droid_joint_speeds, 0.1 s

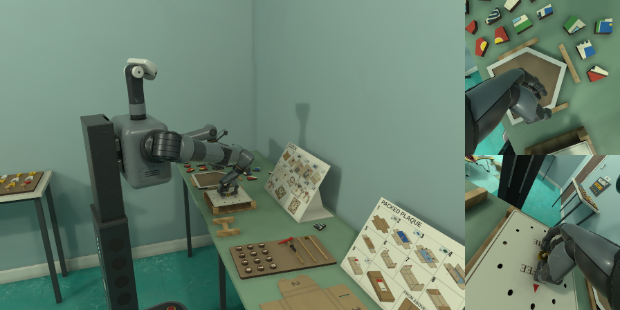R joints 73 -2 -74 38 108 -88 -107, 498 101 41, 0 -5 -100, -92 40 -1, 13, tips 18 26 108, 26 67 109, 6 44 75, -13 40 67. L joints 24 46 -13 87 56 -92 104, 600 356 108, 9 -71 -70, -8 -71 70, 29, tips 17 -24 124, 26 -69 125, 6 -70 125, -15 -70 121. Torso joints 706. Base. Camera -291 -1381 830, 46 83 -32, 87 -49 -2

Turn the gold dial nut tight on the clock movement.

[-0.07, 0.22, -0.01, 0.36, 0.02, 0.15, 0.26, 0.92, 0.000, 0.000, 0.000, -0.001, -0.014, 0.000, 0.000, 0.000, 0.000, 0.000, 0.000, 0.000, 0.00, 0.00, 0.00, 0.01, 0.00, 0.00, 0.01, 0.70, 0.000, 0.000, 0.000, 0.000, 0.000, 0.000, 0.000, 0.000, 0.000, 0.000, 0.000, 0.000, 0.000, 0.000, 0.000, 0.00]
